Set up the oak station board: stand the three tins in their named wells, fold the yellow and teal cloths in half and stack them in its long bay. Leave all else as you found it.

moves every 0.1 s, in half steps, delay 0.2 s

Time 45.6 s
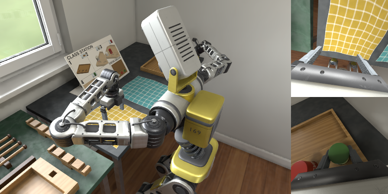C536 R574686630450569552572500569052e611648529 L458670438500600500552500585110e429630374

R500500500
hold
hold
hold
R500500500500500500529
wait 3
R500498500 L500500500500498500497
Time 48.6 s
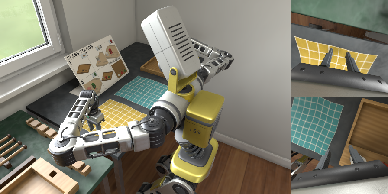C536 R531673564464593498496500600057e611642530 L433694435501600500415501553040e430640362

R430508416502466490496 L500500500
R432508416504466491500
R432508416504468491500
R432508416504470491500
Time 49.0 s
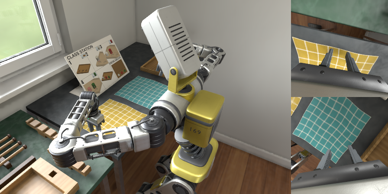C536 R515674545473596491470500595053e600637539 L433695434500600500415500553040e430640362

R432510416504470491495
R431510418504470491500e390472526
R431510418506472491500
R431510418506474491500
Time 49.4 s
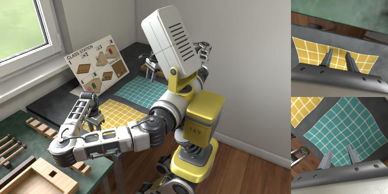C536 R500676527483598489448500585048e580632548 L433695435500600500415500553040e430640362

R431512418506474491495
R431514420508474493500
R433520418509474494500e376484470
R435528421509476494500e380488458
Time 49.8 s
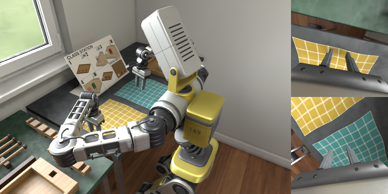C536 R485679509492599491432501573043e552627549 L433695435500600500415500553040e430640362

R438538426508478493497e390502452
R448552438505480495500e409516454
R460558455505484497500
R478548477
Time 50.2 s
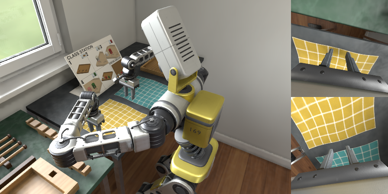C536 R471685492499600497420501559040e526625541 L433695435500600500415500553040e430640362

R493532492
R498516500500500502500
R500506500
hold
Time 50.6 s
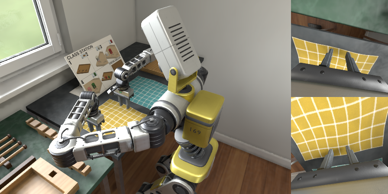C536 R465695486501600500415501553040e516629535 L433695435500600500415500553040e430640362

hold
R502500502 L502500500
R505504507502498500500 L505504503
R508506512 L509508506498498502500
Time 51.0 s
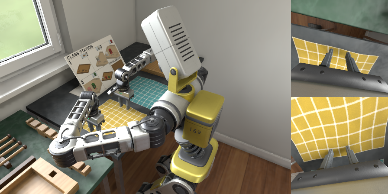C536 R465696486501600499415501553040e516630535 L433695435500600500415500553040e430640362

R508506510 L509508506
R507506506 L507508504
R504506503 L504508501
R500506500 L500510500
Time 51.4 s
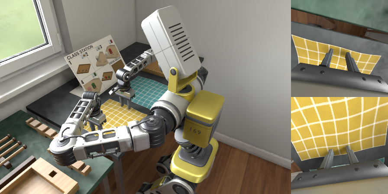C536 R467697488500600500415500553040e518630536 L435696436500600499415500552040e430641364

R498506500 L500510500
R500506500 L500510500
R500506500 L500510500
hold
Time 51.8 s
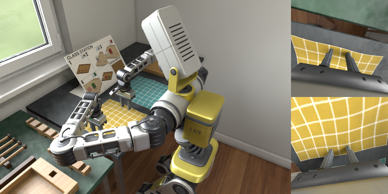C536 R467698488500600500415500553040e518631537 L435698436499600499415500552040e430641364

R498508500
L500508500
hold
R500506500
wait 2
R500506500500500500490 L500508500500500498490
R500506502500500500490 L498508498500500498490
R500508502500500500490 L498508498500500500490
R500508502500500500490 L498508498500500500490
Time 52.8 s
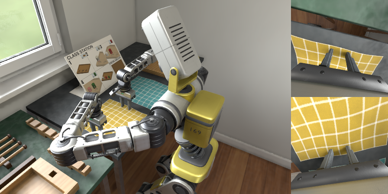C536 R467698488500600501415500553037e518631537 L435698436500600500415500552037e430642364

R500506502500500500490 L498508498500500500490
R500506502500500500490 L496508497500500500490
R500508502500500500491 L496508499498500500490
R500508502500500500494 L498508500498500500493
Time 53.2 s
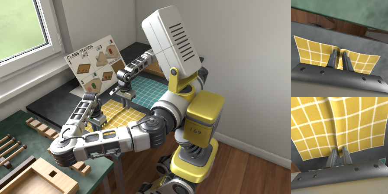C536 R467698488500600501415499552019e518631537 L435698436500600500415500552019e430642363

R500508502500500500495 L498508500500500500495
hold
hold
R500494502 L498496498
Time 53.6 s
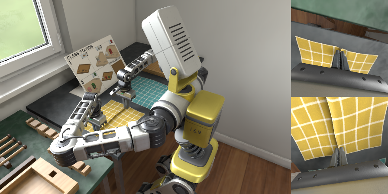C536 R467698488500600500415499552003e518631537 L435698436500600500415500552003e430642364

R500476502 L498478498500500500500
R500446502502500502500 L500446500501500504500
R502420502503500505500 L500420498503500505500
R502406500505500507500 L500406500503500505500
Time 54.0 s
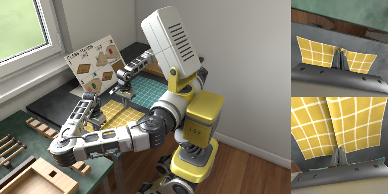C536 R467696488500600500415499552003e519630537 L434696435500600500415500552003e430641363

R500400500505500505500 L498400500503500507500
R496396507503500505500 L499396504503500507500
R492396517503498507500 L497396514505498507500
R483408541505494507500 L495408534505494507500e500444537
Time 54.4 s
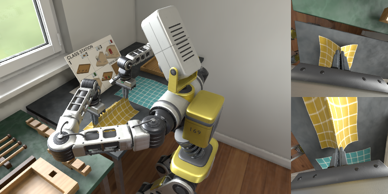C536 R467676488495600503415494552003e521620537 L435676435495600503415495552003e430633363

R472424564507490508500e524470503 L493424554504490509500e504434550
R464442582506486509500e525482507 L489442569504486509500e503444564
R458456593504484509500 L490456578504484509500e503462574
R455464597504484509500 L489466581504482509500e506470579
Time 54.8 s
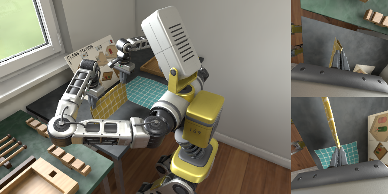C536 R463656496490599506413488549003e526612537 L434656442490599506413488548003e430621370

R455468597506484509500 L487468581504482511500e512468578
R459468589504484509500 L488468575504484509500e520458568
R465472578504486509500 L490472567504488509500e524458558
R473480558503490507500 L492480549503490507500
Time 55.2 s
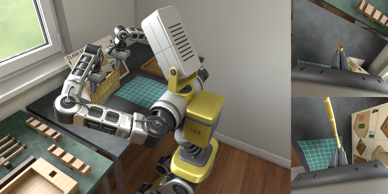C536 R454647517482598507409481537003e529612538 L431647460482598507409481536003e432613387

R482488535503494505500 L494488529501494504500
R492494517 L495494513
hold
hold
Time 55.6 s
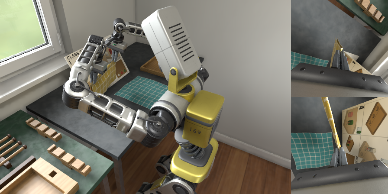C536 R448643530477597507408476530003e528612538 L430643471477597507407476529003e436607397

L500502498
hold
B497500495
B491500484
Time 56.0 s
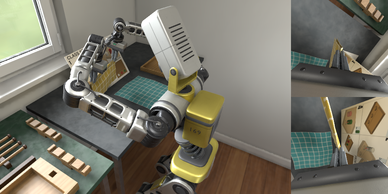C536 R448642530477597507408476529003e528612538 L430642471477597507407476529003e436607398

B484500471
L504498501 B478501460
B473501450
R502500500 B468502440
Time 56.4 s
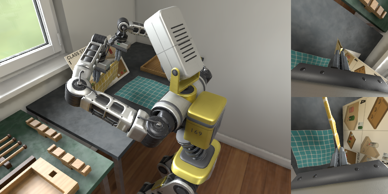C536 R456642533477597508409476533003e537612537 L435643475478597508409476533003e438607401

R504500501 B464502433
B461503428
R502498500 B459503425
L500500500 B459503423
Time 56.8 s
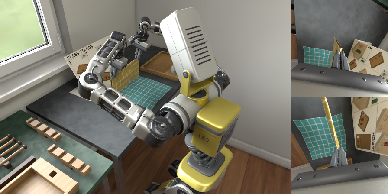C536 R488642538479597512416476549003e568612528 L457643485479597512416476549003e447607411

B459503424
B461503427
B463502432
B467502439
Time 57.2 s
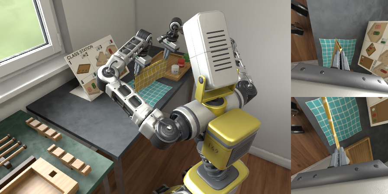C536 R531642537482597517430475567003e606612508 L488643492482597516430476567003e462607422

L498500500 B472502447
L496500499 B477501457
R498502502 B483500468
R498502502 B489500480
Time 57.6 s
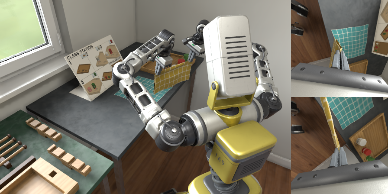C536 R564642528485597520444475579003e633612486 L514642491485597519443476579003e475607429

L496502499 B496500491
R496500501 B504500493
R498500502 B513500486
R501502504 B521499475
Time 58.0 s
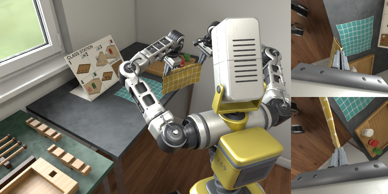C536 R575642523487597521449475583003e641612476 L523642490487597520449476583003e480607430

R503502505 B529499464
R504502503 L502500502 B537499454
B544498445
R504502503 B550497437
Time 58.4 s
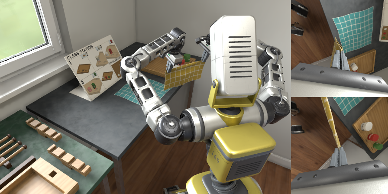C536 R583642531489597522455475586003e645612480 L528642502489597521455476586003e481607445

B555496431
L502500500 B559496427
R502500500 B561496424
B563495422
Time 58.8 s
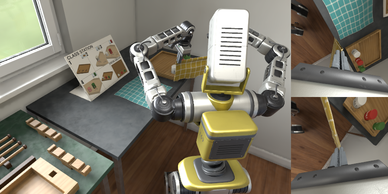C536 R606642548493597524472475593003e658612486 L547642529493597523472476593003e490607482

B563495421
B563495422
B560496425
B557496429
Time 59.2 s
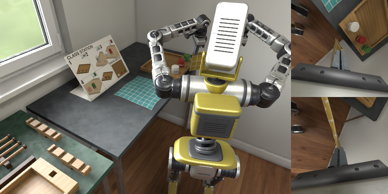C536 R640642563499597524494476597003e676612490 L578642559498597524494476597003e512607526

B552497434
B547498441
B541498449
B534498458
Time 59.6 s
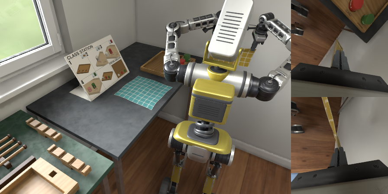C536 R673642569504597524515476596003e692612491 L612643579503597524515476596003e540607561

L498500500 B526499468
R498498500 L496500499 B517500478
B509500489
R496498499 L494498501 B502500499
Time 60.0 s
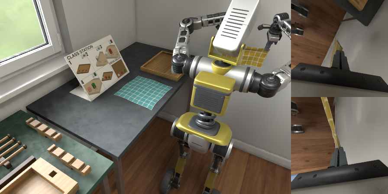C536 R694643569507597523528476593003e703612489 L635643587506597523528476593003e561607579

B501500508
B502500516
B504500524
R502502502 B505501532
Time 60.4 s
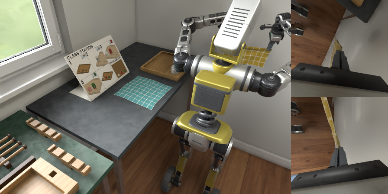C536 R696642570507597523529475593003e704612490 L636642588507597523529476593003e563607582

R500500502 B506501539
L496500501 B507500545
R500500502500498500500 L498500502500498500500 B508500551
B509500557
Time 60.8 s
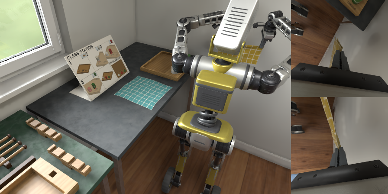C536 R687642582505597524520475595003e702612503 L627642594505597524520476595003e554607581

B510501563
B510501569
L498500500 B511501573
B511500576
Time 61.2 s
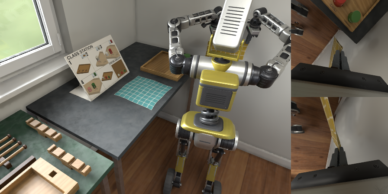C536 R669642601500597524503476597003e698612526 L607642603501597524503476597003e538607577

R500500500 L498500500 B512501578
B512501580
B512501582
B512501583
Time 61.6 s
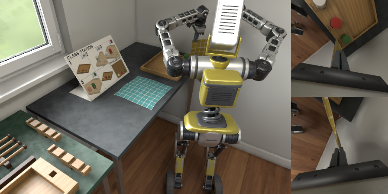C536 R640642621495597524481476595003e686612554 L580642608495597524481476595003e518607567

B512501583
B512501582
B512501580
B512501578
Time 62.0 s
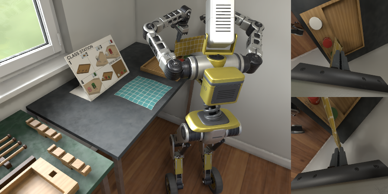C536 R604642634489597522458476587003e665612581 L549642607490597522457476587003e500607552

B511501575
B510500570
B510500566
B509500561
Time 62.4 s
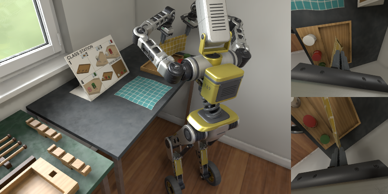C536 R568642639484597519438476575003e640612601 L521643599485597519438476575003e486607534

B508501555
R502500500 L500500500 B508501549
B507500543
B505500536
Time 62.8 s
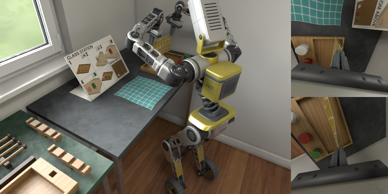C536 R540642636481597515425476562003e617612612 L501643588482597515425476562003e479607517

B504500528
B503500520
R502500502 L502500500 B502500513
R504500503
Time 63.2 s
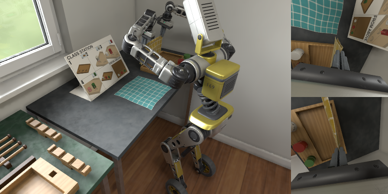C536 R524642632479597513419476553003e603612617 L490642580480597513419476553003e476607507

hold
hold
hold
hold
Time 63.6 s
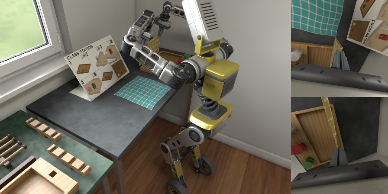C536 R521642631479597513418476551003e600612618 L488643578480597513417476551003e476607505

R502504509 L502504509
R506508522502500502500 L508508522502500502500
R511516543505500507500 L514516542505500507500
R518522561506498509500 L518522559506498509500
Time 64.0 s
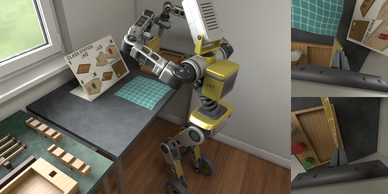C536 R521643631479597513418475551003e600612618 L488643579479597513417476551003e476607506

R521528576506498511500 L523528574506498511500
R523532585508498512500 L525532583507498514500
R522530580508498512500 L524530581508498512500
R518524567508500510500 L520524568508498510500
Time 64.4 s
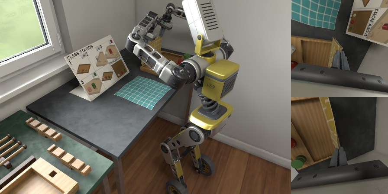C536 R524647644473595516419468549003e606617621 L492647591473595516419469549003e482608515

R513516546505500507500 L515516546505500507500
R507510526503500505500 L508510528503500505500
R503502513 L503504515
R501500504 L501502506502500502500
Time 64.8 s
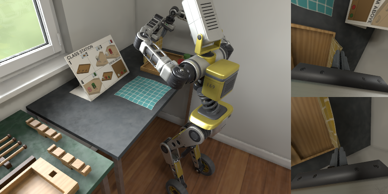C536 R528653658466592520421461547003e612622622 L497652605466592520421461547003e492611526

hold
hold
R500500500
hold
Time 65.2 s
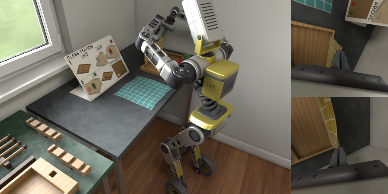C536 R529653660465591521422459547003e613622622 L497653607465591521421459546003e493611528

hold
R500508500 L500508500
R500518500 L500518500
R506538499500500498500 L507536497498500498500
